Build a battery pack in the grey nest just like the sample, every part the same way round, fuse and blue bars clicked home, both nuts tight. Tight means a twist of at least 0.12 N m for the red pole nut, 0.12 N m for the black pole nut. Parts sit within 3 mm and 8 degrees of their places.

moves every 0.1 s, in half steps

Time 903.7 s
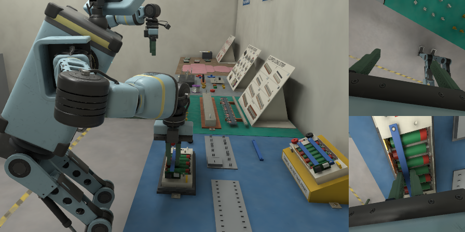C519 R500607447500600499600500491015e454541387 L472551650500600500516500401110e399513669

R508462502
R540470518
R575490537500500500509
R592502548
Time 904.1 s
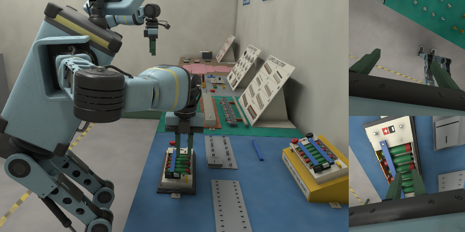C519 R510602452500600499600500491024e462540390 L471551650500600501516500401110e399513669

R594502549e590492554
R592500548
R593498547
R592500548
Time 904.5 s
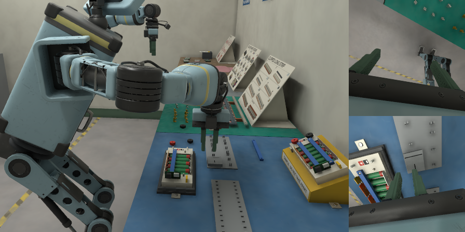C519 R530602462499600500600501491024e480539402 L471551650500600501516500401110e399513669

R593502547
R593500547501502498500e562496571
R593500547e559496576
R593498547e555500581
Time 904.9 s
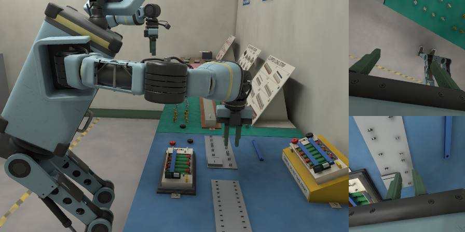C519 R550602472499600500600501490024e494538417 L471551650500600501516501401110e399513669

R593500547e549502586
R592506548
R589514545
R578536540
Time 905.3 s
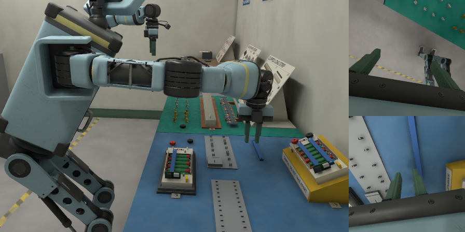C519 R569604482499600501600501490024e504540438 L472551650500600501516500401110e399513669

R566554532
R540546518
R517520505
hold
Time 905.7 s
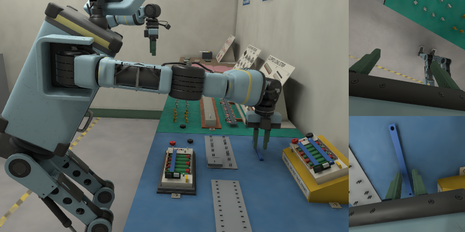C519 R576612486499600501600501490024e508546453 L472551650500600501516500401110e399513669

hold
hold
hold
R497512503500502500500
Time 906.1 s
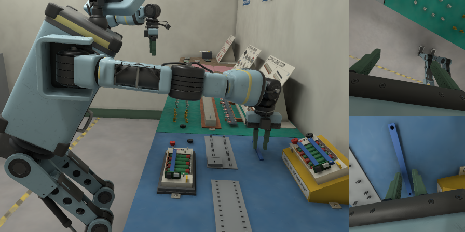C519 R576612486500600501600500490024e508546453 L472551650500600500516500401110e399513669

R491522508
R494520507
hold
hold
hold
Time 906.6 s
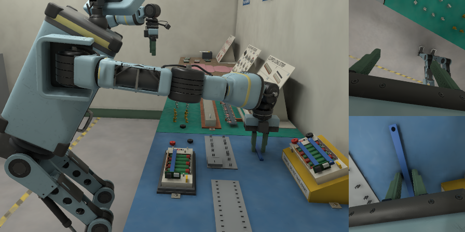C519 R576615487500600500599500489024e508548453 L472551650500600500516500401110e399513669

R500500500502500501476
hold
R498500499500500500500
hold
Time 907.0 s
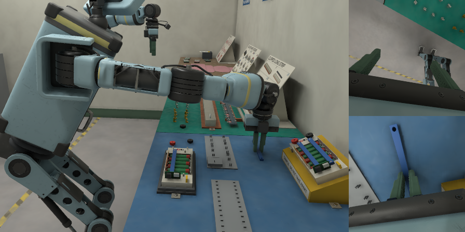C519 R575615487500600501599500489011e507548452 L472551650500600500516500401110e399513669

R500500500
hold
hold
R500492500
R496480499
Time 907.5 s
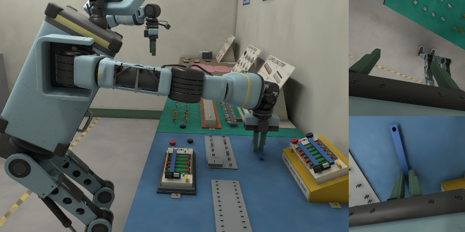C519 R575614487500600501599500489011e507548452 L472551650500600500516500401110e399513669

R475454484e492466450
R449434468
R428434453
R417448448
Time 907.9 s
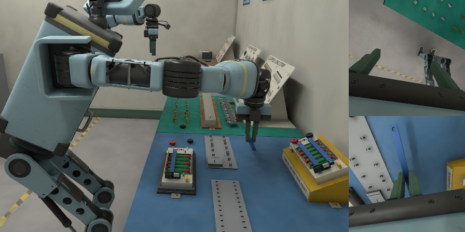C519 R564602480501600501599499490011e504540436 L471551650500600500516500401110e399513669

R410470444e452478396
R403488442499498502500e446486402
R399500439e438496406
R399500439e431498410
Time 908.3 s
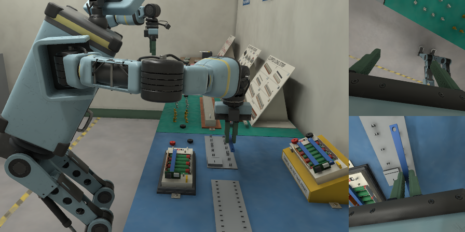C519 R544599468501600500600499491011e492537415 L472551650500600500516500401110e399513669

R399502439e427500417
R401498439
R401500439
R401504439499498502500
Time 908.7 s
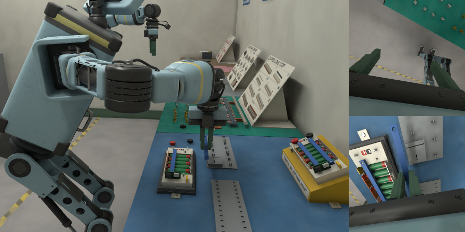C519 R522599455501600500600499491011e475537398 L472551650500600500516500401110e399513669

R406522443
R417540450
R448532470
R481514488
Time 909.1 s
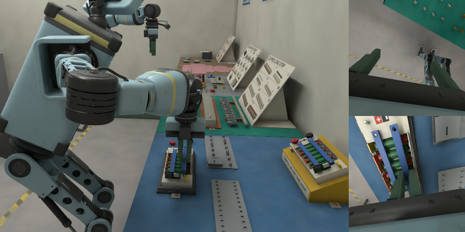C519 R508605446500600500600500491011e458540389 L471551650500600500516500401110e399513669

hold
R502500501
hold
R502502501
R501504502
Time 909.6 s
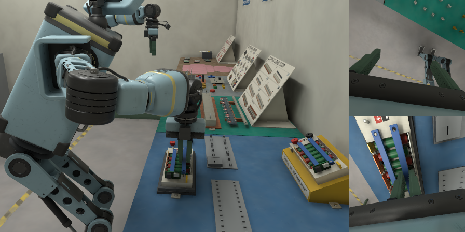C519 R508605446500600500600500491011e458540389 L471551650500600500516500401110e399513669

R501508502
R500510500
R501512498
R500512500
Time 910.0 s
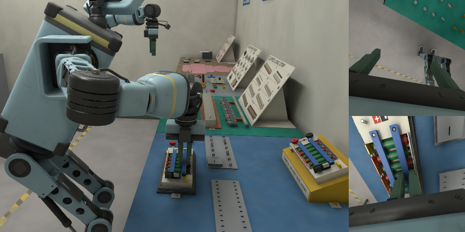C519 R508607446500600500600500491011e459541389 L471551650500600500516500401110e399513669

R500512500
R500516500
R500520500
R501524498
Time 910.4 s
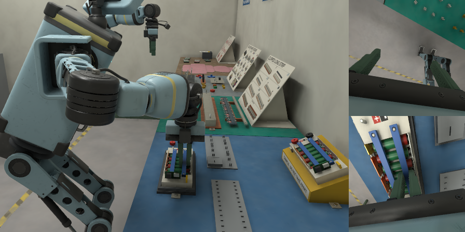C519 R508608446500600500600500491011e459541389 L471551650500600500516500401110e399513669

R501528498
R501532498
R502502499
hold
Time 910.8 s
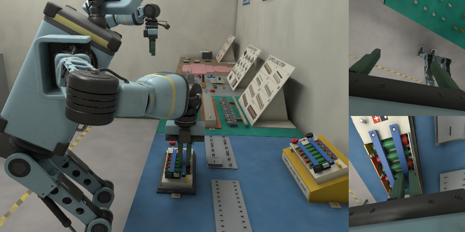C519 R508608446500600500600500491011e459541389 L471551650500600500516500401110e399513669

R502502501
hold
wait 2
R500500500
hold
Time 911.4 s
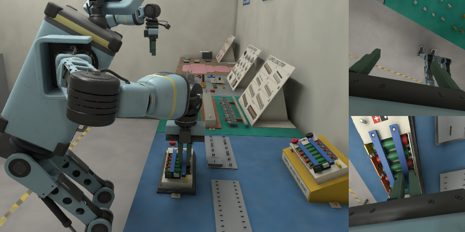C519 R508608446500600500600500491011e459541389 L471551650500600500516500401110e399513669

hold
hold
R502500501500500500510
R502500501500500500504
hold
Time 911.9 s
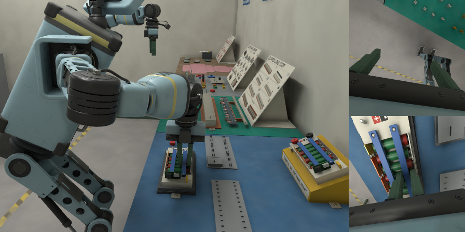C519 R508607446500600500600500491015e459541389 L471551650500600500516500401110e399513669

hold
hold
hold
hold
R498490499
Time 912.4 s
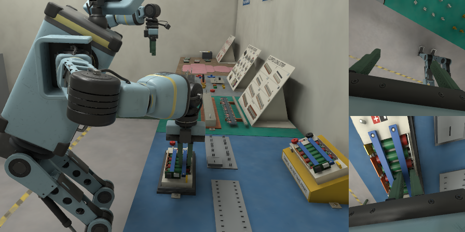C519 R508607446500600500600500491015e459541389 L472551650500600500516500401110e399513669

R498480506500494500500
R494476540500464500500
R487480578501432498500
R483490597500416500500
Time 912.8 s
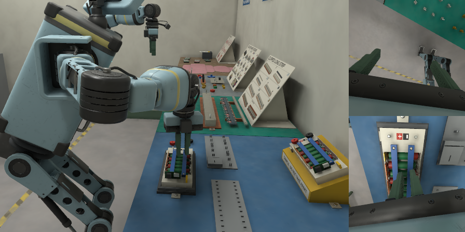C519 R507603457501600500597499525015e464540391 L471551650500600500516500401110e399513669

R483496599500412500517e577496548
R482500601500410500500
R481500599502410501500
R481502599502412501500
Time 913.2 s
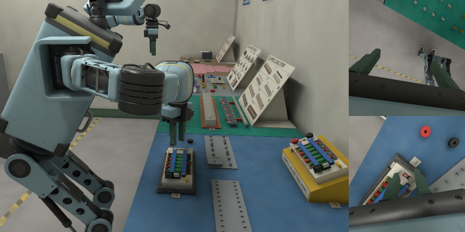C519 R503603479500600500560500580032e481540403 L471551650500600501516500401110e399513669

R483508599502414501500
R485530593502418501500e564510578
R485548579502428501500
R491538545501458498500
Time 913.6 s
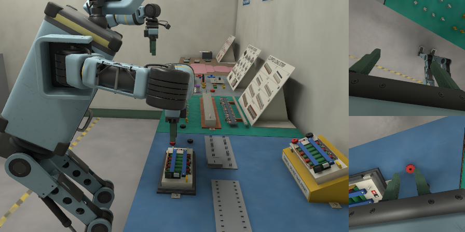C519 R500610498499600501509499600032e495543420 L472551650500600501516500401110e399513669

R495516515
hold
R500500500502500501500
hold
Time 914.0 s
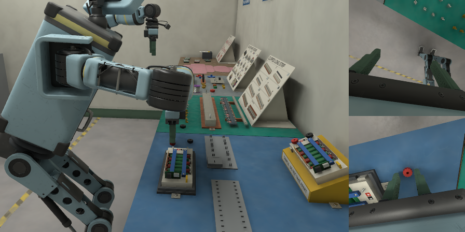C519 R500610498500600501506499600032e496544422 L471551650500600500516500401110e399513669

hold
R502512501
R501524502
R499520502
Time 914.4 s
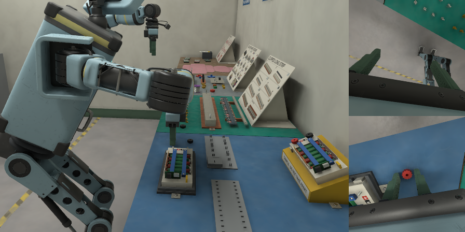C519 R500614499500600501507499600032e496545422 L471551650500600500516500401110e399513669

hold
hold
R500500500500500500483
hold
hold
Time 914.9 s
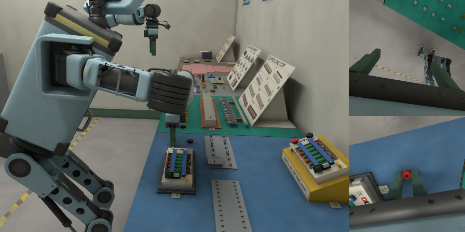C519 R500614499500600501507499600019e496546422 L472551650500600500516500401110e399513669

hold
hold
R500500500500500500495
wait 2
R500492500
R499480496500494500500
R501454469498464499500
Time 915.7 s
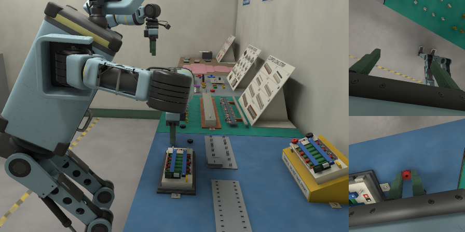C519 R500611498500600501502499600019e496545422 L472551650500600500516500401110e399513669

R502436438498430499500
R502446423498412499500
R503470421498408499500
R503494421498408501500e440488434
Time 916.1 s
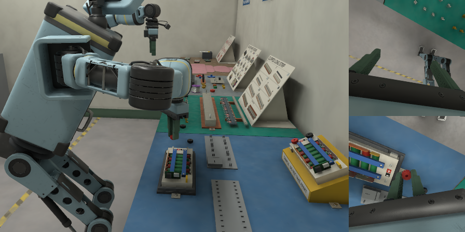C519 R500601481500600500442500581019e486539408 L471551650500600500516500401110e399513669

R503508428498414499500
R501510454500444500500
hold
hold
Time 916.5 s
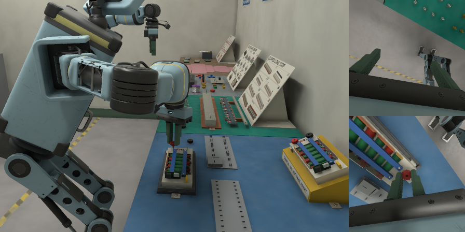C519 R500603473500600500419500558019e478539400 L471551650500600500516500401110e399513669

R501500502498500499500
R500500500
hold
R498504499
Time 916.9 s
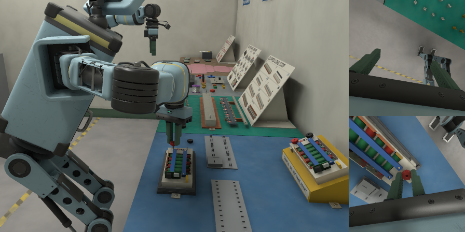C519 R500603473500600500419500558019e478539401 L471551650500600500516500401110e399513669

R499506502
R499508502
R499510502
R500512500
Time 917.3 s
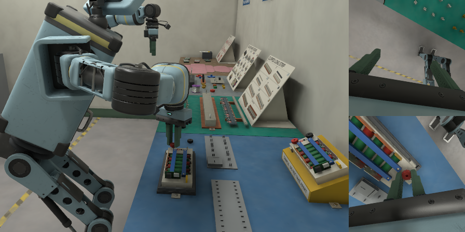C519 R500605474500600500419500558019e478539401 L472551650500600500516500401110e399513669

R500512500
hold
R500504500
hold
hold
R500500500
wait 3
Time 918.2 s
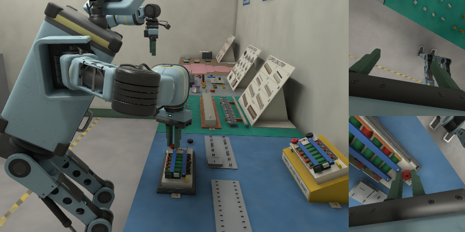C519 R500606474500600500419500558019e478540401 L471551650500600500516500401110e399513669

R500500500500500500510
hold
hold
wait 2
R500498500
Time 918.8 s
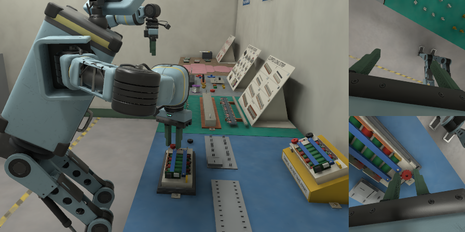C519 R500606474500600500419500558029e478540401 L472551650500600500516500401110e399513669

R501498498500516500486
R501498498500556500500
R498500499502592501500
R500500500502604501500e498500499
